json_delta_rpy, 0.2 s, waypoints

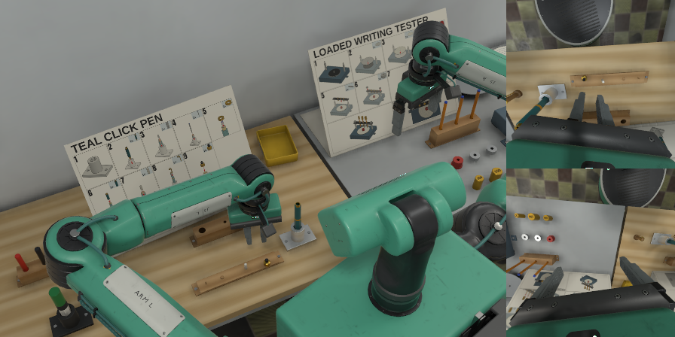R 388 -452 1070, 0 0 -100, 0 100 0, 110. L 445 -22 926, 1 0 -100, 48 88 0, 22. Camera -212 424 2035, 55 -38 -74, -61 -79 -5

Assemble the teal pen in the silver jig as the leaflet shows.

{"right": {"position": {"x": 0.1, "y": 0.1, "z": 0.0}, "rotation": {"roll": -0.1, "pitch": 0.0, "yaw": 0.0}}, "left": {"position": {"x": 1.8, "y": 23.1, "z": -26.0}, "rotation": {"roll": 0.0, "pitch": 0.0, "yaw": 7.2}}}
